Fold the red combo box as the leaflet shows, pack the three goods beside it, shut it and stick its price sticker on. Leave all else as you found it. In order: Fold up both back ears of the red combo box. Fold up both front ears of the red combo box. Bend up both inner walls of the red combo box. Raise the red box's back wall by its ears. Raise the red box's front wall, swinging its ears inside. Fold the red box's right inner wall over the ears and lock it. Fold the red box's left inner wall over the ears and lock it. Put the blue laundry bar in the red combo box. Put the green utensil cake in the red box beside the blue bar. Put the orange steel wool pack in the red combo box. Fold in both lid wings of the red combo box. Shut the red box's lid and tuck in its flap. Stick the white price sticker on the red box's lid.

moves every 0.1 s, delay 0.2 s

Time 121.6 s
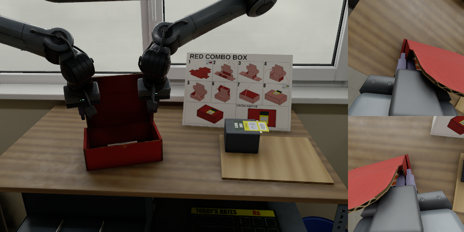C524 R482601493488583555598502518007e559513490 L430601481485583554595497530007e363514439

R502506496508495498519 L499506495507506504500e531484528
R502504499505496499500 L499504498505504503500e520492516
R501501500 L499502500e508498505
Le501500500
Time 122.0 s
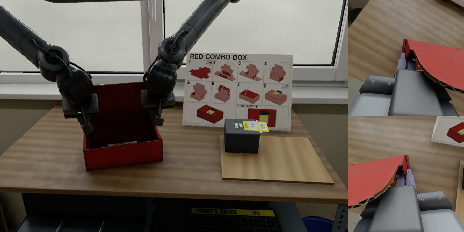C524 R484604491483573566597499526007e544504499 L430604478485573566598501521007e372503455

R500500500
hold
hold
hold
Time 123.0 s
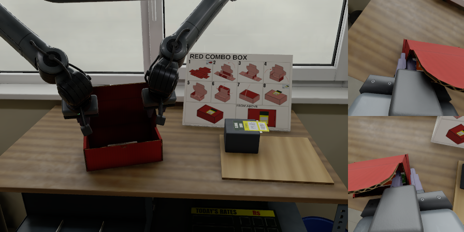C524 R485601488483573566596499527026e544503499 L430604478485573566598501521007e373503457

R512480496495506503540
R508488501496505503540
R507490501496504503540
R508489502496504503527
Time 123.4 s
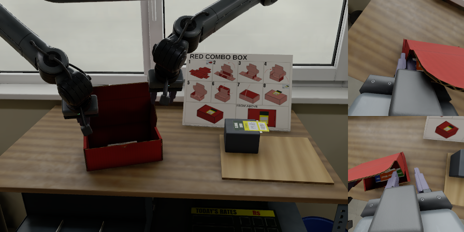C524 R491588483486579560598504518053e569506491 L430604478484573566598502521007e373503457

R507489501496504503500e529513463
R506489501496504503500e527516458
R507488502496505502500e523518453 Le503499502
R504487503496505503500e515522452
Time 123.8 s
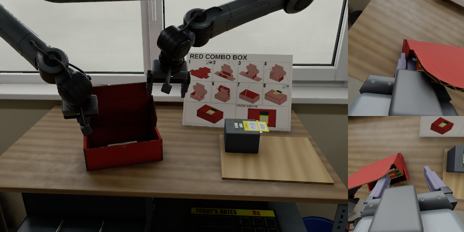C524 R494583484487582555599509511094e584511478 L430604478484573566598502521007e373503456

R501486504497506504500e505525454
R499486506497508504500e497526460
R499486507497509505500e491523467
R499486506497508505500e489520473
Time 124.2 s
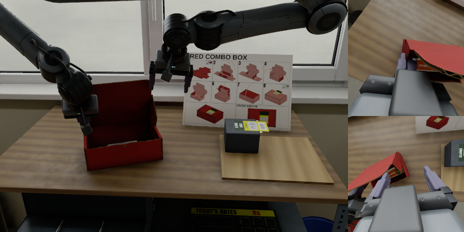C524 R497579484488586550599512502094e593522456 L430604478484573566598501521007e373503457

R494487505497510505500e483521483
R479485507496516508500
R463482510496522510500
R455482511497524511500
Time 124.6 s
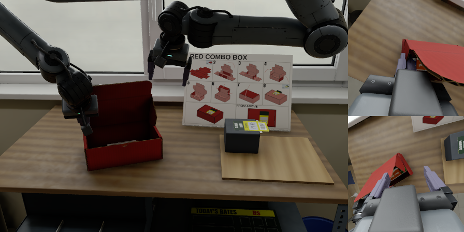C524 R495573486489588545597518487094e588533442 L430604478484573567598501522007e374503457

R454483511497524511500
R454483510496524511500
R456484509496523511500
R464487507497519509500
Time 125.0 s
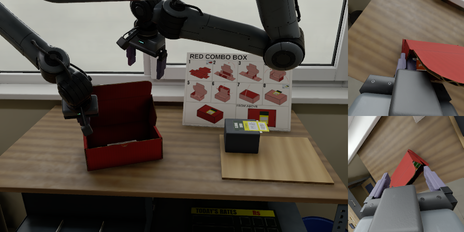C524 R476565489491590542583531453094e566542452 L430604478484573567598501522007e374503457

R475491505498513507500
R487495503499506504500
hold
hold
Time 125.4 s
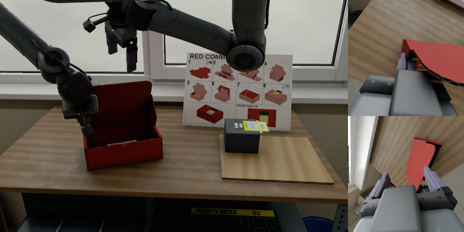C524 R460559491490591539561537429094e547545459 L430604478484573567598501521007e374503457

hold
hold
R500509505500499500500
R499517510500498500500 L500500500500501501519
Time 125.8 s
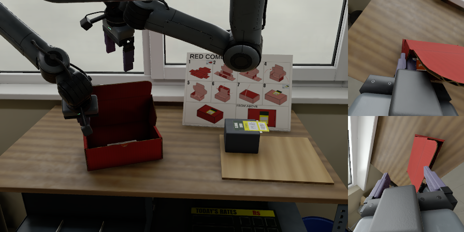C524 R459559491490591539559537429094e546545459 L430604478484573567598501521007e374503457

R498520513500497500500
R497520513501496500500
R499517504
R501511496 L500499498500500500500
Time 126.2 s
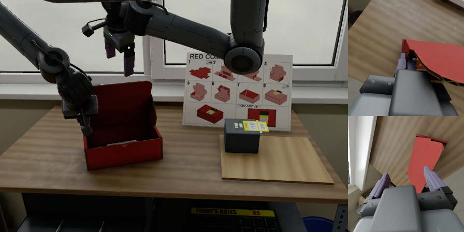C524 R458565495489592539561537430094e546546456 L430604478484573567598501521007e374503457

R502506494500500500500 L502492492500499500500
R501503496 L501484485499499501495
R500502497 L493480481497501503500
R500501497 L481482481494505506478
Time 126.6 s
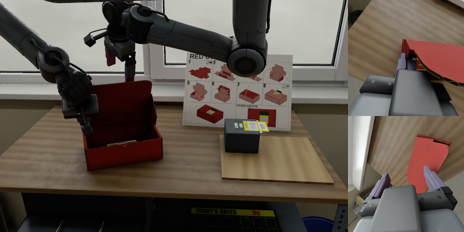C524 R458570494488591539563537432094e549547454 L431602476484573566597501522015e371504454

R500502497 L466493488490512509500
R500503497 L456504497487517511500e473463497
R501504495 L462508511486522509500e479457499
R502507491 L473509521486525507500e477465492
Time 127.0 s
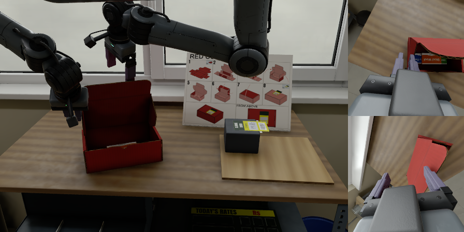C524 R459571493488591539563537432094e549547454 L423596468484579560599510513011e361499448

R503514484 L484509529487526504500e478480485
R504519479 L494508535487527501500e484492485
R505523477 L498508539488527500500e492498492
R505526478 L498508539488527500500e500504499
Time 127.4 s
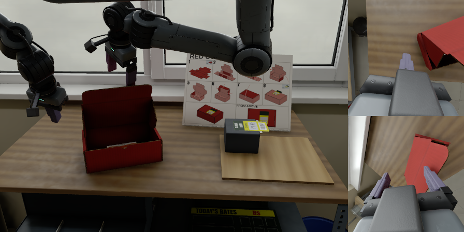C524 R460574489488591539563537432094e552546454 L410600475496589545595518473000e352485444

R504526481 L499507538488528500500e508507506
R503523484 L501507537489528500500e519505517
R502516490 L512510534489526498500
R502508495 L525513530490524496500e540514529
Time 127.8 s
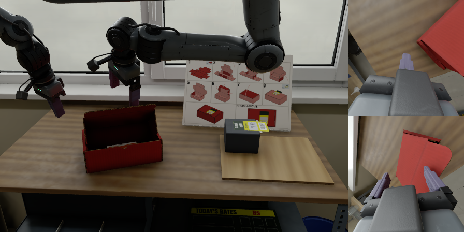C524 R463585480488591539563537432094e558544456 L407604492513596526575508434000e351486443

R501497501501500500500 L538515522492520493500e541521523
R499486507 L546516513495514492500e541521519
R497474514502500501500 L550516509496511492500
R496468516503500501500 L550516508496510491500
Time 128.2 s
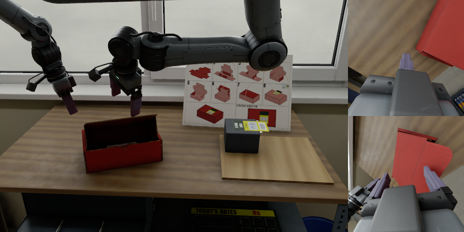C524 R463589477488591540563538432094e559543457 L415609506526596505546492411000e366492456

R499469507504500500500 L550516508496510491500
R501474494504500500500 L546515508497510492500
R504481484504500501500 L538512506497508493500
R504489479504500501500 L528509504498506495500
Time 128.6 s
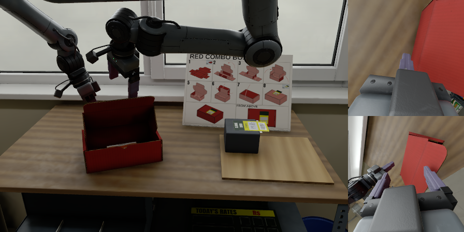C524 R462576482487589544562542434094e557541462 L437616513540592495529482406000e386502464

R502495486 L514505503
R501499496
hold
L499500500500500500500
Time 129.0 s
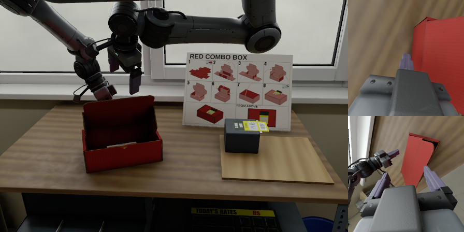C524 R464570476486586549562546436094e558535471 L450620516546588488518478404000e403508466

hold
L500500500
L501500498
R499502500 L506503493
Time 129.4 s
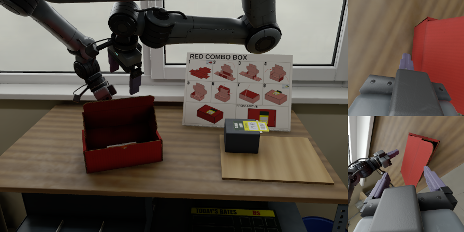C524 R464570475486587548562546436094e558535470 L450620516546588488518478404000e403508466

R497504499501500500500 L512506487
R497505499 L515508483
R498504500501500500500 L514508483
R499504501 L509504487
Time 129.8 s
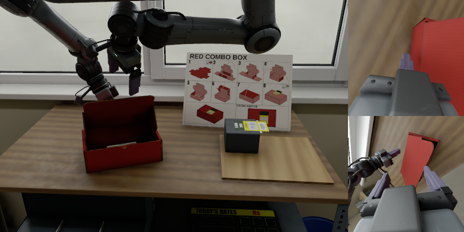C524 R463571475486586549562546436094e558535471 L453622513546588489518478404000e403509466

R499504504 L504501491
R499504504 L501500496
R499504503
R500503503
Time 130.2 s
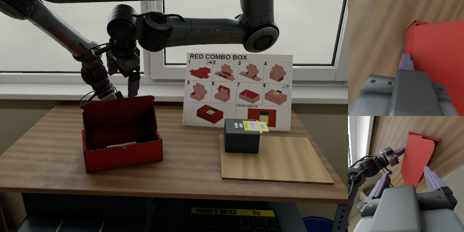C524 R463573476486586549562547437094e557535472 L457624508546588489518478404000e401510465

R500503502 L500500499
R500507499
R501512496
R501514494
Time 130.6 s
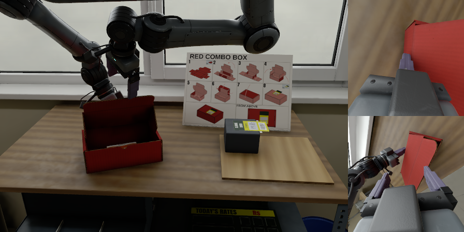C524 R462574477486586549562546436094e557535471 L458624508546588489518478404000e401510465

R501515495
R501515496502500501500
R501515498
R501516500
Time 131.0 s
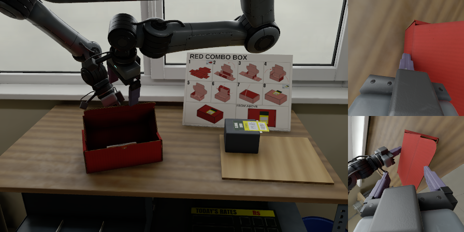C524 R463579473486587548562546436094e557535471 L457624508546588489518479404000e401510465

R500518502
R500521505501500500500
R499524508500500500500
R499529510498500500500
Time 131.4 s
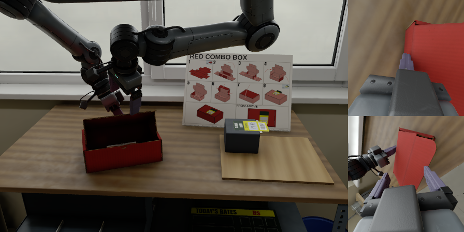C524 R464585470486587548562545436094e557534472 L457624508546588490518479404000e400510465

R498532511495500500500
R497531511492500499500
R497527512490499498500
R497522513491499499500
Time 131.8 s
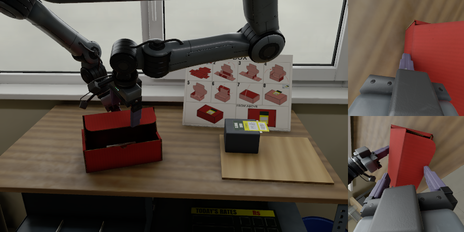C524 R463597473488590541562539432094e559541460 L457624508546588490518479404000e400510465

R498518513492500499500
R499514512494500499500
R499513509496500500500
R500513506498500500500
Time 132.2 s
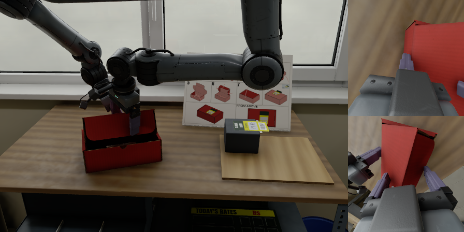C524 R462607478492596527564525427094e553551438 L457624508546588489518479404000e400510465

R501511502498500500500
R501510499498500499500
R501510495498500499500
R501511493496503499500
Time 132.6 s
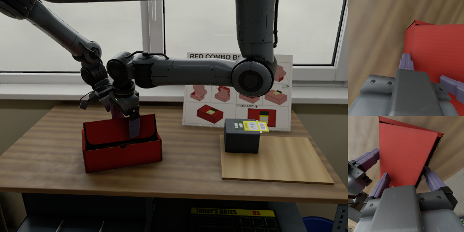C524 R461611480493597522564521426094e548553432 L457624508546588489518479404000e400510465

R500512490495507499500
R498513489494512500500
R496513489494516501500
R495512490496518501500
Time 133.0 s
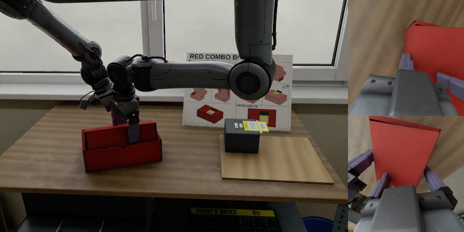C524 R461615478494598518559518422094e546553430 L457624508546588489518478404000e401510465

R495511492498517501500
R496511494498514501500
R497510496499510501500
R499507497499505500500
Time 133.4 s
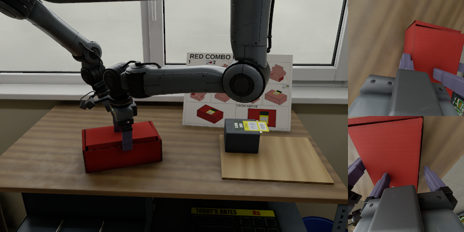C524 R459620474496599514537515408094e542554427 L457624508546588489518478404000e401510465

R500504497
hold
R501504497499500500500
hold
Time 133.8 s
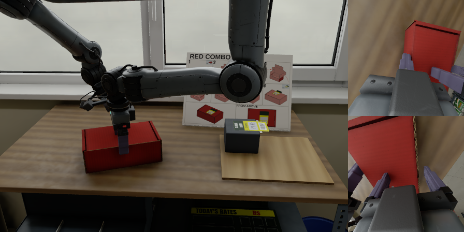C524 R458622474496599515528515405094e541554427 L457624508546588489518478404000e401510465

hold
R501492497498500499460 L500492500
R504480497498499500460 L499482501e489484507
R517472501501496503460 L496474503501500501500
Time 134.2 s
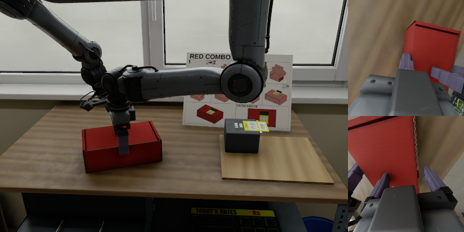C524 R458622474495599515528516405094e541554427 L457624508546588489518478404000e401510465

R534473503504492504500 L493472502501500504500
R548485503506489506460e538492457 L487481497502500508500
R555495504508487508460e526488437 L480491493504499512500
R556500503508487507472e504486429 L476495492505499514500
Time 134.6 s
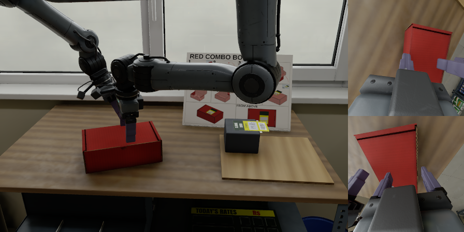C524 R466611475491598516534518408073e550553422 L456613508543589489519479404000e393502467

R553500503508488507500e482486437 L477496492504500514500
R553500505508488506500e473489455 L477497493504499513500
R555501504507488506500e481494479 L478497493505499513500
R555501502507488506500e504498498 L478497493505499513500
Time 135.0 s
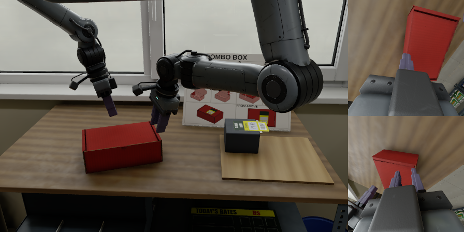C524 R490610479475594523547532418031e555547394 L446610504524597494523488403000e388495468

R558500502507487507500e529498508 L480496494504499512500
R560500502507486508500e542495513 L485497495503500510500
R560499503507486508500 L493498498
R560500503508486508500e553486516
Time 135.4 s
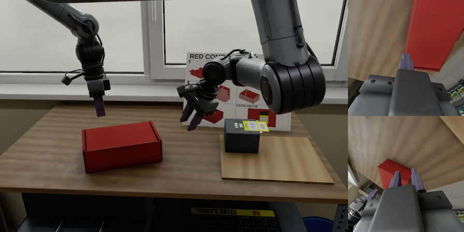C524 R514610483460588526557546432031e557545390 L437609500505600499526498403000e387490469

R560499504508486508500e561477518
R560499503508486507500e560472523
R559499502508486507500e557469528
R558500502508486508500e555464536
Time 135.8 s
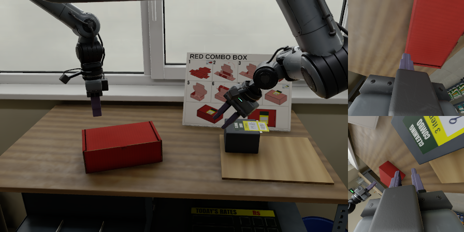C524 R541610487443579524563561451031e579538399 L435608499500600500526500403000e388489469

R559499502508486508500e548465547
R552498502507488507500e534470549
R535499502504493504500
R521500500502496502500
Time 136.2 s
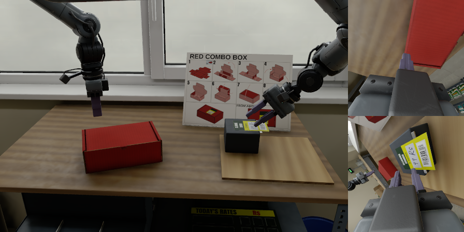C524 R567610490429568518563573473031e601523417 L435608499501600500526500403000e388489469

R515501499502496503500 L499501499
R516501501502496503500
R516500501502496502500
R515500500502496502500
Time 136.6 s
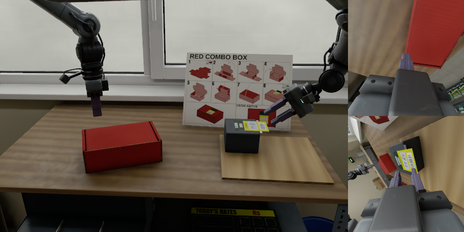C524 R579609492423562514560578482031e605518432 L435608499500600500526500403000e388490469

R510503500501497503500
R504506501501498503500
R503506500501498503500
R508503500501498502500e494498520
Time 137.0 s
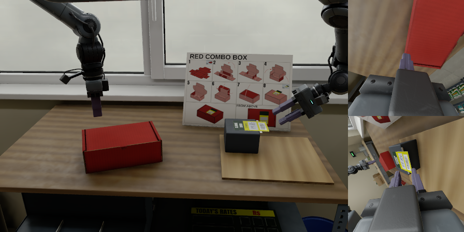C524 R585609493420558512557581488031e601516449 L435608499501600500526500403000e388490469

R510503502502499501500e495500513
R506505501502499502500
R502505498501498503500
R502505499501498503500
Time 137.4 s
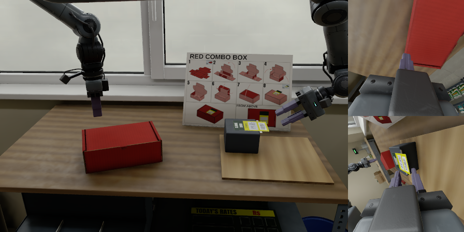C524 R588611495417555512554584491031e598516457 L435608499501600500526500403000e388490469

R503505501501499503500
R503504500501498503500
R499506501502499504500
R494510503502500506500
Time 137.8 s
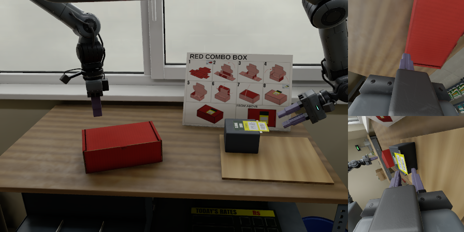C524 R590613494414550510550586494031e595518459 L435608499501600500526500403000e388490469

R491513503502500507500e475528496
R491510501501500505500e480523492
R496505499500500502500e489512494
hold
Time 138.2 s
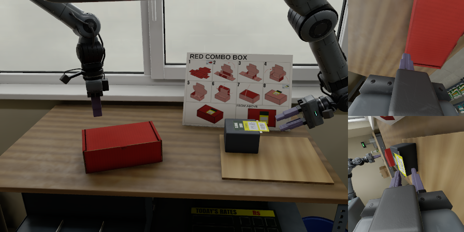C524 R587617495410542509542591496031e587527458 L435608499500600500526500403000e388490469

hold
hold
R494501502e512489501
R487501503500501500500e522480500
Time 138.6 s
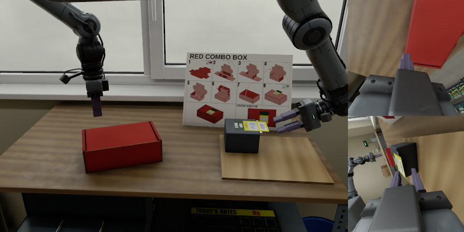C524 R586618495409541509541591496031e584530457 L435608499501600500526500403000e388490469

R483499504
R481499504500500500470
R481499504
R484499504
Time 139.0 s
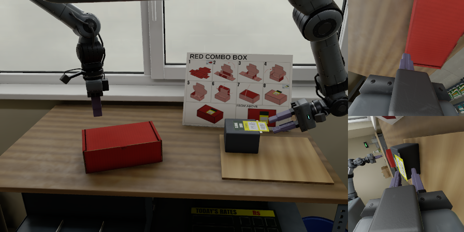C524 R581618496409541510540591496031e591524457 L435608499501600500526500403000e388490469

R491499502
hold
hold
hold
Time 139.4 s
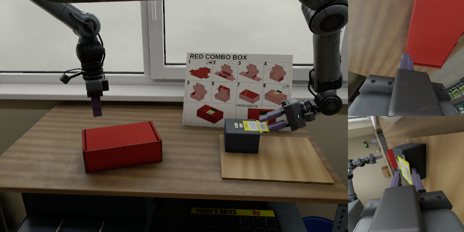C524 R575618497409541510540591496031e595520456 L435608499501600500526500403000e388490469

hold
hold
hold
hold
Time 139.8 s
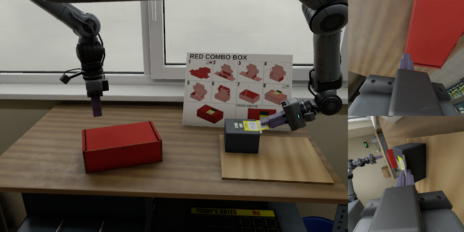C524 R575617496409540510540592496002e595520456 L435608499501600500526500403000e388490469

hold
Re505497494
Re508495491
R501504499e507495493
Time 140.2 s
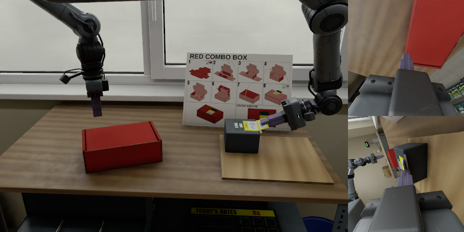C524 R574617496408539510539592496000e596520455 L435608499501600500526500403000e388490469

Re505496494
R501503500
R500495500500500500500
R499485500500500503500
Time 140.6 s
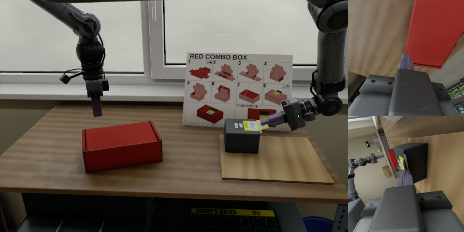C524 R574617496408539510539592496000e598519453 L435608499501600500526500403000e388490469

R500473500501500506500
R502466499502501509500e516482486
R492471498502504509500
R476480497502508507500
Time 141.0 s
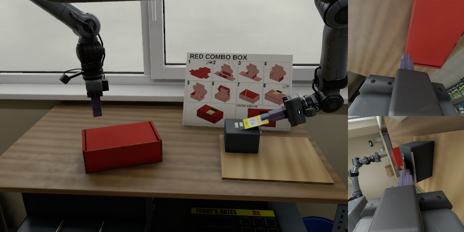C524 R574610496407534510534594496000e602514451 L435608499501600500526500403000e388490469

R465486498503510505500
R458492498503512503500
R452498499502515502500e500504460
R447500498502516502500e495509462
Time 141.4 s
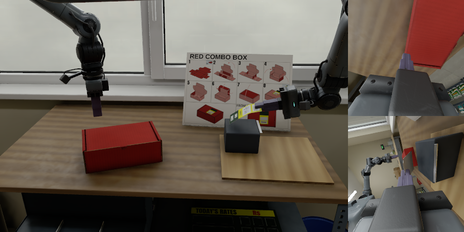C524 R565600495405523520523597496000e609510439 L435608499501600500526500403000e388490469

R444500498502517502500e489515462
R443501498502518502500e483520463
R443501498502518502500e477524465
R442501497502518502500e471528466
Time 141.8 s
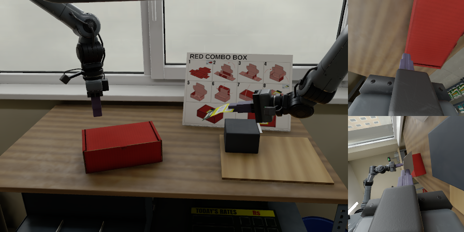C524 R542599492411520542519598494000e609513422 L435608499501600500526500403000e388490469

R442501496502518502500e465530467
R442500496502518502500e458532469
R443500497502518502500e451532471
R443500497502517502500
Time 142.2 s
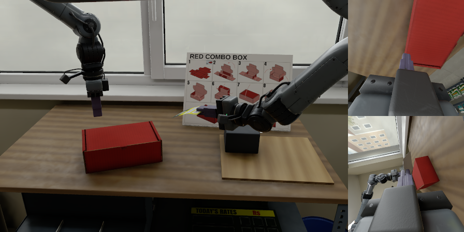C524 R517600488425516565514599492000e598525405 L435608499500600500526500403000e388490469

R443500496502517502500
R444500496502517502500
R444500496502517502500
R445501495501517502500
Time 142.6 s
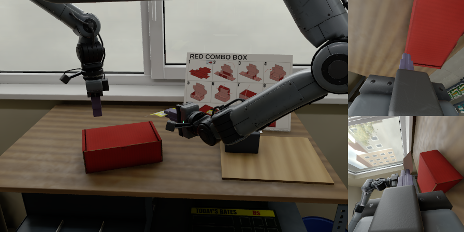C524 R492600484445511583508599492000e575538391 L435608499500600500526500403000e388490469

R447502495501516502500
R462510497501511501500
R479517499501506500500
R494514499500503500500
